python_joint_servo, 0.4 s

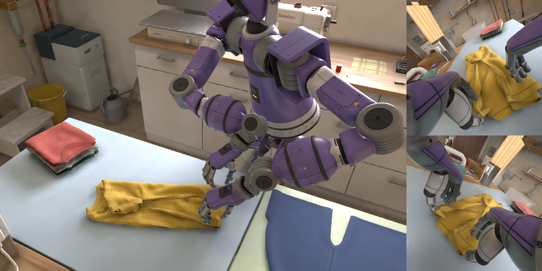R joints 80 -19 -102 97 -154 112 -59, 296 210 48, 7 6 -100, 98 -16 6, 32, tips 15 23 124, 21 70 125, 4 70 125, -12 71 121. L joints 88 94 -102 123 65 -21 14, 366 318 49, 2 -9 -100, -90 42 -6, 31, tips 15 -23 125, 21 -70 125, 4 -70 125, -13 -71 121. Torso joints 479. Base. Camera 694 895 850, -35 -71 -61, -90 44 0
right.servo_j([1.393, -0.328, -1.785, 1.692, -2.696, 1.959, -1.028])
right.gripper.move(0.032)
right.move_thumb(0.015, 0.023, 0.124)
right.move_index(0.021, 0.070, 0.125)
right.move_middle(0.004, 0.070, 0.125)
right.move_ring(-0.012, 0.071, 0.121)
left.servo_j([1.535, 1.646, -1.772, 2.148, 1.142, -0.371, 0.252])
left.gripper.move(0.031)
left.move_thumb(0.015, -0.023, 0.125)
left.move_index(0.021, -0.070, 0.125)
left.move_middle(0.004, -0.070, 0.125)
left.move_ring(-0.013, -0.071, 0.121)
torso.move(0.479)
base.move(0.000, 0.000, 0.000)

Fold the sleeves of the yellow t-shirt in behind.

right.servo_j([1.364, -0.325, -1.785, 1.676, -2.730, 1.952, -1.047])
right.move_ring(-0.012, 0.070, 0.121)
left.servo_j([1.526, 1.633, -1.783, 2.134, 1.118, -0.353, 0.268])
left.gripper.move(0.032)
